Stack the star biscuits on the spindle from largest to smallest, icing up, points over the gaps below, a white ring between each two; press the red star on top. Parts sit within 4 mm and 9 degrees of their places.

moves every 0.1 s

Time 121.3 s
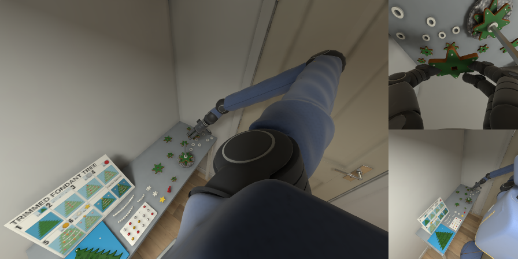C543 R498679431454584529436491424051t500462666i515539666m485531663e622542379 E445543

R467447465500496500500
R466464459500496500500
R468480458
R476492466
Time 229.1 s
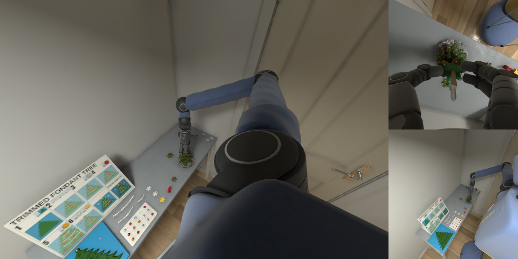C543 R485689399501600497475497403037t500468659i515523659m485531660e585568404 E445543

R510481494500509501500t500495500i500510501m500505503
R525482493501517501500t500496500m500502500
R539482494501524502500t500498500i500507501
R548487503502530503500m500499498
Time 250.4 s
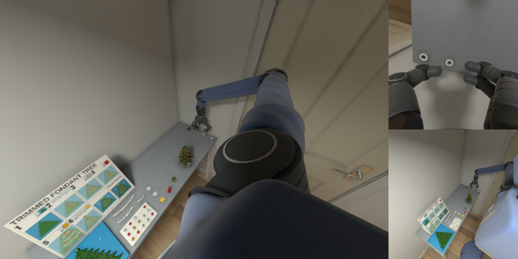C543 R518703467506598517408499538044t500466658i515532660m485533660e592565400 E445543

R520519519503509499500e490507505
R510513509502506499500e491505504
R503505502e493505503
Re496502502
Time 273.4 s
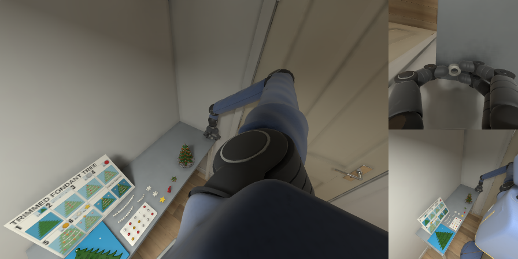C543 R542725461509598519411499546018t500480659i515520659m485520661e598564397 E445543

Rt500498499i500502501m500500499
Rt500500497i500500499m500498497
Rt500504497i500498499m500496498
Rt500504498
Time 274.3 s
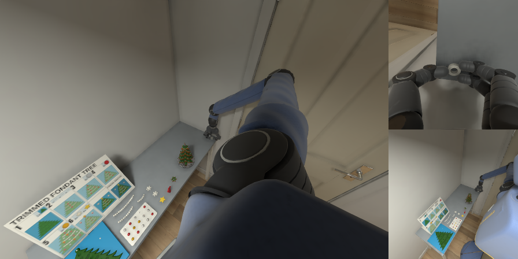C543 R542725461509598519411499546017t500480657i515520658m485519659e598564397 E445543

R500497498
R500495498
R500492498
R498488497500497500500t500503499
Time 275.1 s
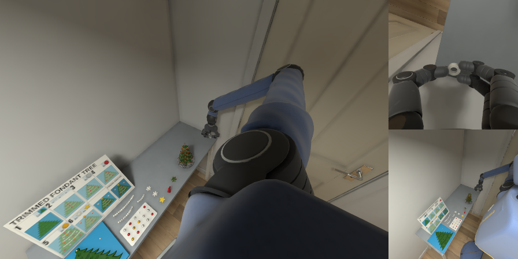C543 R536713454506598520405499532017t500479658i515519659m485519659e604558394 E445543

R465455464499476500500i500497499
R462455462499474500500t500504498m500497499
R460456461499473500500m500496499
R460457461499472500500i500496499e507498496
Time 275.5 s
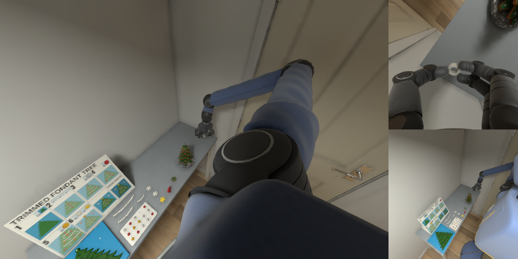C543 R520694439499598521400500495017t500480658i515519659m485519660e608553391 E445543

R460458461499472500500e505502498
R459459460499471500500
R458459459499471500500
R457461458498471499500
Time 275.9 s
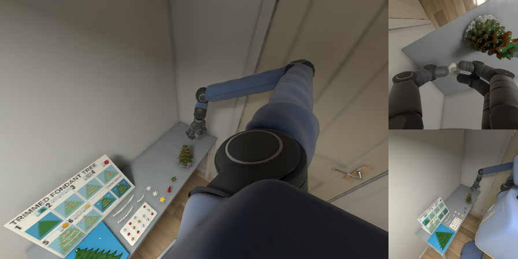C543 R503677423491598518411500454017t500480658i515519660m485518660e609553391 E445543

R457464459498472499500
R459472460499478499500
R463479463499484500500
R473488471499492500500
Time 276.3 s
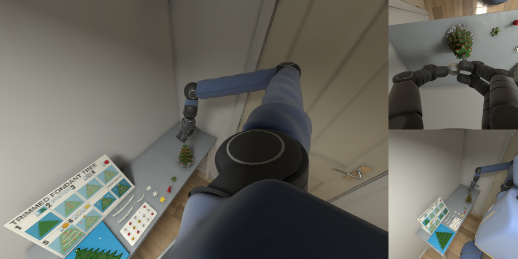C543 R484664406486598513432500427017t500480658i515519660m485518660e601557396 E445543

R484496480
R492499489t500504499m500497499
Rt500503499i500497498
hold
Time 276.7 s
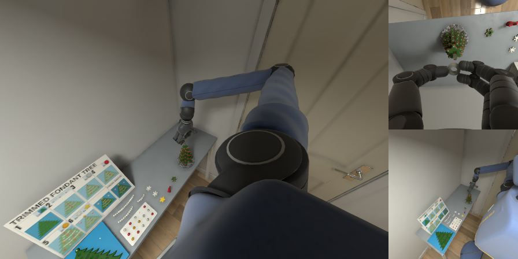C543 R481664402487598512432500427017t500480659i515519660m485518660e597559399 E445543

hold
R503502494t500505498i500496498m500496498
R506505491t500506497i500495497m500495498
R506510493i500494497
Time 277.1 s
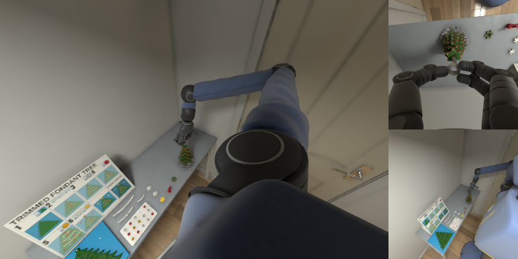C543 R482666401487598512432500427017t500480659i515519659m485518660e597559398 E445543

R503513496
R501515498
R500516499
R500516499
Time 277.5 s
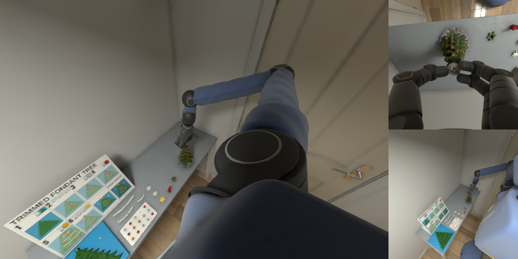C543 R483674400487598512432500427017t500480659i515519659m485518660e597560399 E445543

R499515498
R500513498
R500510498
R500505498
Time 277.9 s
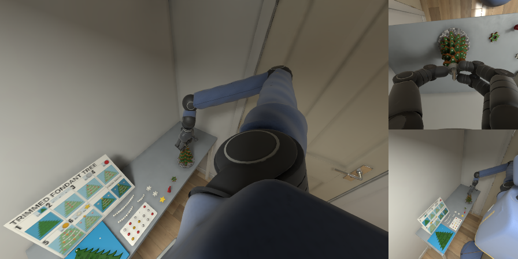C543 R483679400487598512432500427017t500480659i515519659m485518660e596561399 E445543

hold
Rt500507497m500494497
Rt500508496i500493496m500493496
Rt500509496i500492496m500492496
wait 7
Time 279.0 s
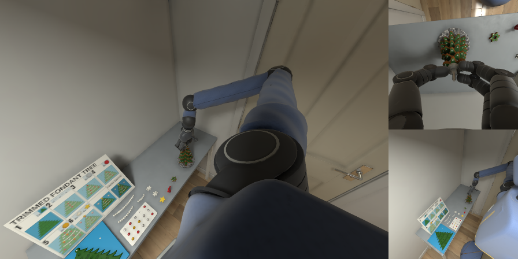C543 R483679400487598512432500427017t500480658i515519659m485519661e596561399 E445543

hold
hold
R501496498t500508496i500493497
R501493498t500504499i500497499m500497499
R500488498t500499500i500501500m500501500
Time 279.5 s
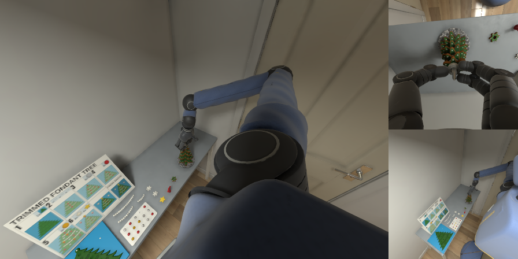C543 R483678400487598512432500427017t500480659i515519659m485519661e596561399 E445543

R500484498t500498500i500502500m500502500
R501481497500502500500t500496500i500504500m500504500
R502480494500505499500t500492500i500508500m500508500
R503483482498511498500m500508500
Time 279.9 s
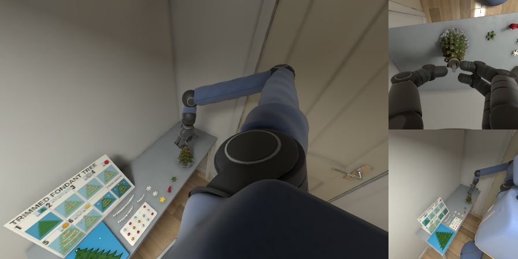C543 R483671399487598513430500429024t500476659i515523659m485522661e597560398 E445543

R502488469497517497500
R494503456496523497500i500502501e471511515
R484519449496527497500e454522521
R475534447495530497500m500500499e441531524
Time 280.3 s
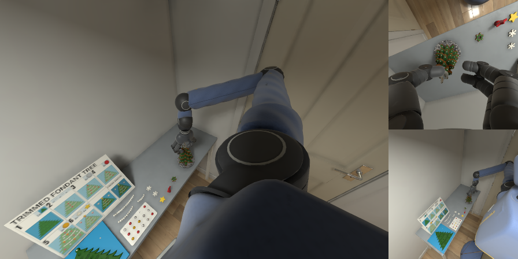C543 R481673384493599511411499454034t500471659i515528660m485528661e585565405 E445543

R471544450494529497500
R471548459495527498500e443532515
R472551463495526499500e449529510
R475550471496522500500
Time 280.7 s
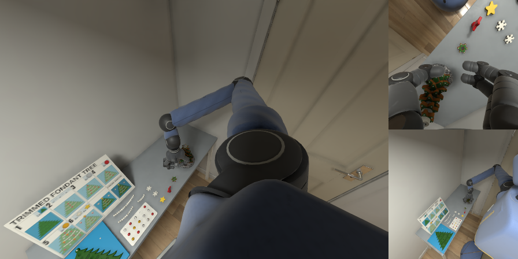C543 R469693365500600504400500493034t500471659i515528660m485528660e559580412 E445543

R479548478496518500500
R486537486497513501500
R493523493499508501500
R498510497499504501500
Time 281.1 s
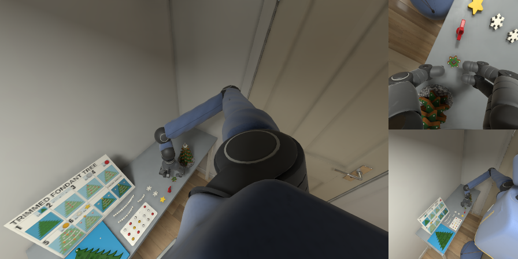C543 R463710359500600501401500514034t500471659i515528660m485528660e549590412 E445543

R499502498
R500499499500500501500
hold
hold
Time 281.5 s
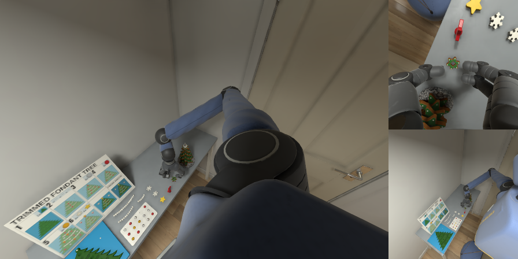C543 R462711359500600500401500515034t500471659i515528660m485528660e549591411 E445543

R500504498
R500512498
R500521498
R501526498
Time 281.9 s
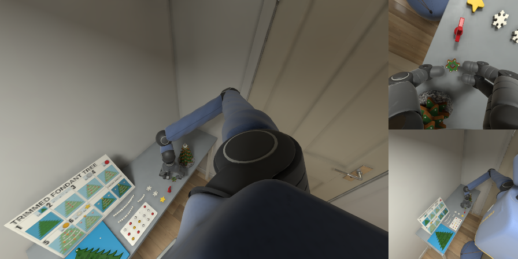C543 R462717359500600500401500515034t500471659i515528660m485528660e549593411 E445543

R501523498e501507498
R501516499
R500507499
hold
